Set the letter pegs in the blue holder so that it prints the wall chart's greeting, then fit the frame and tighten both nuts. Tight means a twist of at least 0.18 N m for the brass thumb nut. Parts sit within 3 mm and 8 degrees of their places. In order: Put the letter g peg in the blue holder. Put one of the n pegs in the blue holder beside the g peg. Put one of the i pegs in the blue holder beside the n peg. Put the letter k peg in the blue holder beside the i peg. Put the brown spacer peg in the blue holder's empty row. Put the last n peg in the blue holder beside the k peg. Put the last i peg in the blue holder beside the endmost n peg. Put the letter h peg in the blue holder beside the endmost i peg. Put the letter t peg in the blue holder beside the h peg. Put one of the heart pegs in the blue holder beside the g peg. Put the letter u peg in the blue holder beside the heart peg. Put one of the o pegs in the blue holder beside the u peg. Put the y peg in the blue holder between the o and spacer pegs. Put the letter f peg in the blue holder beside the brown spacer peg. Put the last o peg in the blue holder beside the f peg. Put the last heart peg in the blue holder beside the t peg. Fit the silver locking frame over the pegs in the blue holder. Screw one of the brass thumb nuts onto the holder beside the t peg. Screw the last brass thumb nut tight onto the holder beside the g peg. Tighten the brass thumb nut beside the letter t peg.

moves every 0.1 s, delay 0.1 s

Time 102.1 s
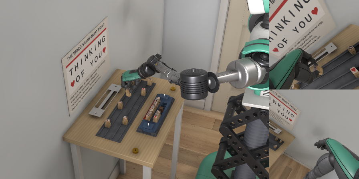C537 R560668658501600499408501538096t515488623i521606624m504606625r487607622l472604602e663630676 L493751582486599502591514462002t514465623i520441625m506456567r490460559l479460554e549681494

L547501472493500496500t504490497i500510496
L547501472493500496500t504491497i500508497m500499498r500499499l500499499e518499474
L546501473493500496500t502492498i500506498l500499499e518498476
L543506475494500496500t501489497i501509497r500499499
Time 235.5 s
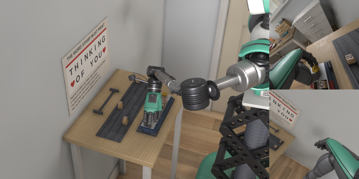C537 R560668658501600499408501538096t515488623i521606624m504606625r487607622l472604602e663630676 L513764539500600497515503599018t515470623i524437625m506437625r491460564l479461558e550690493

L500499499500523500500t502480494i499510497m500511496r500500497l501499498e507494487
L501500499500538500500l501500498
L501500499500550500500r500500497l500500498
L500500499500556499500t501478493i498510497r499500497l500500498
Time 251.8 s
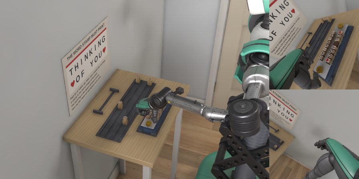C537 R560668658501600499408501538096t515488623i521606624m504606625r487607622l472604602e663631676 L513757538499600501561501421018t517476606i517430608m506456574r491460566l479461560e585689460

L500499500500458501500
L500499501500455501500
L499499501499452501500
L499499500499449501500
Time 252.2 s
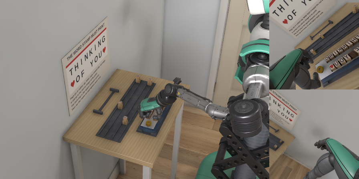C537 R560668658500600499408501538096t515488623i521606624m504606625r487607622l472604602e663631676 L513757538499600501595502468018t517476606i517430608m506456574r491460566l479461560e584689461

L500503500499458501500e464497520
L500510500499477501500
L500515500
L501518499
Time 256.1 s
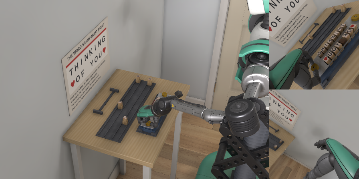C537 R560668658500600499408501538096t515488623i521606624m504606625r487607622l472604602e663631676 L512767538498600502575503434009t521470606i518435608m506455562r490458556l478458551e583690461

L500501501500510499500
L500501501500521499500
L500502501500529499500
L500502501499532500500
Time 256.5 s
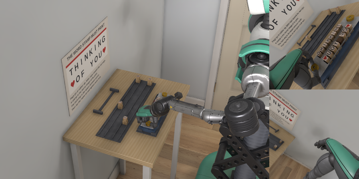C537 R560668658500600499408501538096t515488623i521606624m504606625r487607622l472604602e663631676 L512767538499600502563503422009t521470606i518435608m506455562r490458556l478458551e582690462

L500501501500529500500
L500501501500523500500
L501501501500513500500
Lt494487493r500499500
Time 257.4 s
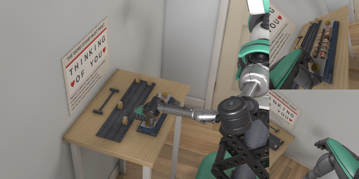C537 R560668658500600499408501538096t515488623i521606624m504606625r487607622l472604602e663631676 L512767538499600503532503405010t523470606i518435608m506455562r490457556l478458551e578690464

Lt500502500i500498500
Lt500503501i500497500
Lt500504501i500497500
L500500500t500504500i500496500
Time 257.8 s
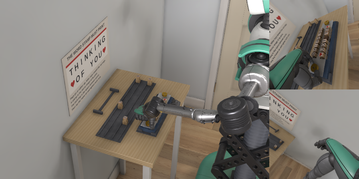C537 R560668658501600499408501538096t515488623i521606624m504606625r487607622l472604602e663631676 L512767538499600502531503405013t523472607i517433608m506455562r490458556l478458551e577690464

Lt497503499m500501505r500500503l500501501
Lt495501500m500501506r500501504l501502505
Lt495500500m500499507r500501507l500501504
L500498500t497500500i499500500m500500506l500501503
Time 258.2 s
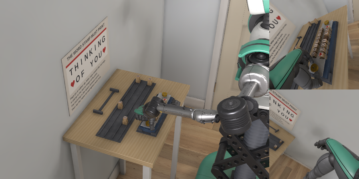C537 R560668658500600499408501538096t515488623i521606624m504606625r487607622l472604602e663631676 L512768538499600502531503405018t520476607i517430608m506456566r490459559l478460553e577690464

L500494500m500500505r500501504l500500502
L500488500m500501504r500500502
L500482500r500500502l500500502
L503481506500494500500
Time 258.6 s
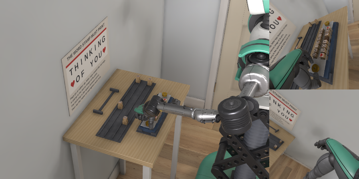C537 R560668658501600499408501538096t515488623i521606624m504606625r487607622l472604602e663631676 L512764538499600502531503405018t517476607i517429608m506456574r490460565l478460557e579689464

L508484518499483500500l500500502
L512489526499473500500
L513494529500470500500
L513498529501470500500
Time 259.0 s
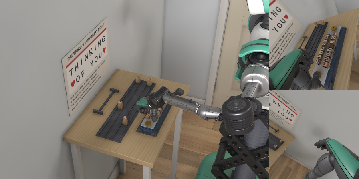C537 R560668658501600499408501538096t515488623i521606624m504606625r487607622l472604602e663631676 L515759545499600501554501416018t517476607i517429608m506457574r490459566l478460559e580689463

L512500529500469501500l501501501
L512500530500467501500
L513499532500465501500
L514498535500462501500e454503537
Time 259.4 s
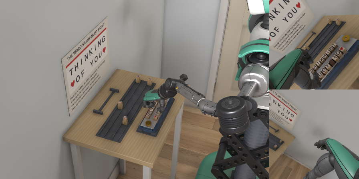C537 R560668658501600499408501538096t515488623i521606624m504606625r487607622l472604602e663631676 L520759556499600501581502441018t517476607i517429608m506457574r490460566l479461560e575690466

L516499539500457501500e444505553
L517499542500454501500e440507573
L519500544500453500500
L519500543499453500500
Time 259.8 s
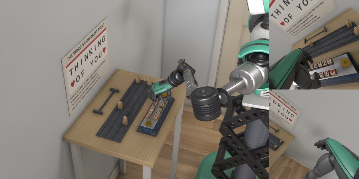C537 R560668658500600499408501538096t515488623i521606624m504606625r487607622l472604602e663631676 L527758573498600501600502503018t517476607i517429608m506457574r490460566l479461560e550693494

L519501543499453500500e472514591
L516508534498462500500e484506576
L511517522498474500500e493501553
L506517509499486499500e498501527
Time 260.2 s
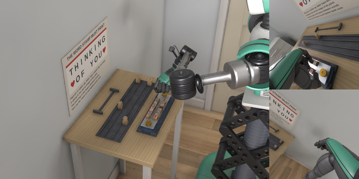C537 R560668658500600499408501538096t515488623i521606624m504606625r487607622l472604602e663631676 L534761588497600499582503557018t517476607i517429608m506457574r490460566l479461560e542697523

L502508503500494500500
hold
hold
hold
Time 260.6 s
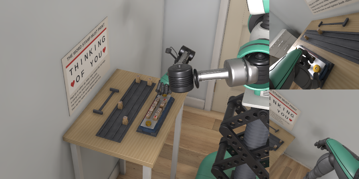C537 R560668658500600499408501538096t515488623i521606624m504606625r487607622l472604602e663631676 L535764590497600498577503564018t517476607i517429608m506457574r490460566l479461560e542697526

L500504500
L500508500
L500509499
L500506500
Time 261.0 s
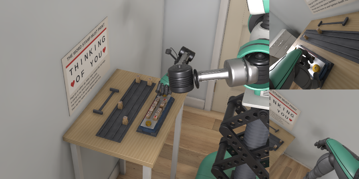C537 R560668658501600499408501538096t515488623i521606624m504606625r487607622l472604602e663631676 L535766590498600498577503564018t517476607i517429608m506457574r490460566l479461560e542698526

L500503500
L500502500
hold
L500501499500500499500
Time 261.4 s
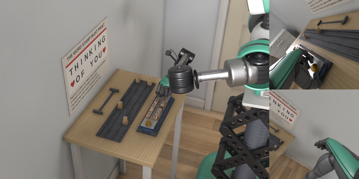C537 R560668658500600499408501538096t515488623i521606624m504606625r487607622l472604602e663631676 L535767590497600498577503564018t517476607i517430608m506457574r490460566l479461560e542699527

hold
hold
hold
Lt500494500i501506500
Lt500489500i501511500
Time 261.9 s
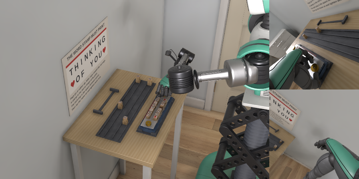C537 R560668658500600499408501538096t515488623i521606624m504606625r487607622l472604602e663631676 L535767590498600498577503564018t517476607i517430608m506457574r490460566l479461560e542699527

Lt500497499i500502499
Lt500496497i501504497m500500498r500500498l500499498
Lt501491495i502508494m500500497r500500497l500500497
Lt501488495i502511494m500500497l501500497
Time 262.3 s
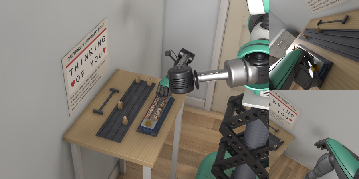C537 R560668658500600499408501538096t515488623i521606624m504606625r487607622l472604602e663631676 L535768590498600498577502564010t517471606i518435607m506456573r490460565l479461559e542699526

L500499500500505500500i502510495m500500497r500500497l501500497
L499499500500514500500t501487495i502513495m500500497r500500497
L499499500500523500500m500500497l500500498
L499500499500528500500t501487494m500500497r500500497l500500498e500487480
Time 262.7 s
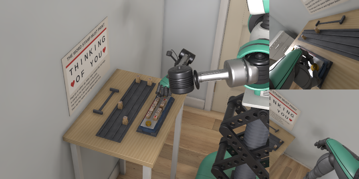C537 R560668658500600499408501538096t515488623i521606624m504606625r487607622l472604602e663631676 L535767590498600498584502554009t518470606i518435607m506456569r491460561l479461555e542697523

L499500499500530500500t501486494m500500497l500500498
L499500500500531500500
L499501500500531500500t500486493i503513493m500500497r499499498l500499498
L499501500500531500500e505489474
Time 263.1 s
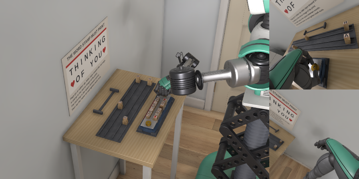C537 R560668658500600499408501538096t515488623i521606624m504606625r487607622l472604602e663630676 L535767589498600499598503520009t519470607i518436608m506456566r491460559l479461553e543693516

L499501500500528500500
L499501501500523500500m500499499r500499499l500499499
L499501501500516500500
hold
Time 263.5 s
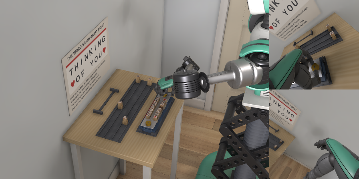C537 R560668657500600499408501538096t515488623i521606624m504606625r487607622l472604602e663630676 L534767589497600500598503479010t521470607i518435608m506456563r490459557l478459552e545689505

Lt497486493m500499499r500499499l500499499
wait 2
Lt498493497i501507497
Lt501500500i500501500m500501501l500501501
Lt500501500i500499500r500500501
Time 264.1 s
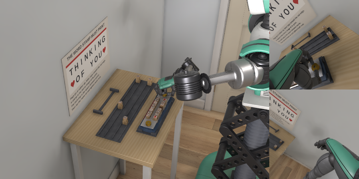C537 R560668657500600499408501538096t515488623i521606624m504606625r487607622l472604602e663630676 L534767589497600500597503475010t521471607i518436608m506455562r490458556l478458551e545689504

Lt500502500i500498500
Lt500503500i500497500
Lt500503500i500497500
Lt500504500i500496500
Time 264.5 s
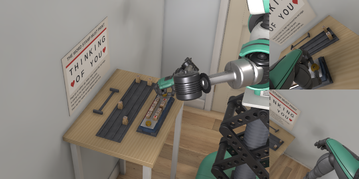C537 R560668658501600499408501538096t515488623i521606624m504606625r487607622l472604602e663630676 L534768590497600500597503475014t521473607i518433608m506456563r490458557l478459552e545689504

Lt498502500m500501504r500502503l501500501
Lt497501500i499499500m500501507r500501504l501503503
Lt497500500m500501507l501502505
L500498500m500500506r500500502
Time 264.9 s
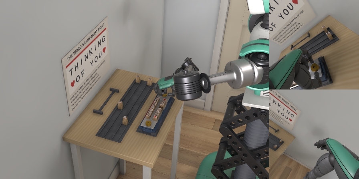C537 R560668658500600499408501538096t515488623i521606624m504606625r487607622l472604602e663630676 L534768589497600500597503475018t520476607i518430608m506457567r490459559l478460553e545689504

L500494500t499500500m500500504r500500502l501500503
L500488500t499500500r500500502l500500502
L500482500r500500502l500500502
L500475500m500500501r500500502e501485495
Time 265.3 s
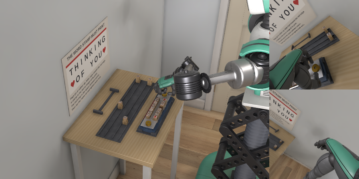C537 R560668658501600499408501538096t515488623i521606624m504606625r487607622l472604602e663630676 L534764589497600500597503475017t517476607i517430608m506457573r490459563l479461558e545688503

L500467500r500500502l500500502
L500461500r500500502
L500456500500500499500
L500458500r500501501e505480494
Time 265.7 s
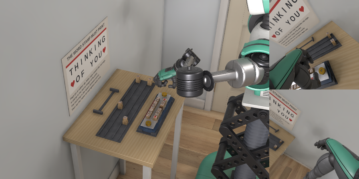C537 R560668658500600499408501538096t515488623i521606624m504606625r487607622l472604602e663631676 L534753589497600501597503475017t517476607i517430608m506457574r490459565l478461559e546683501

L500463500
L500474500
L501489500
hold
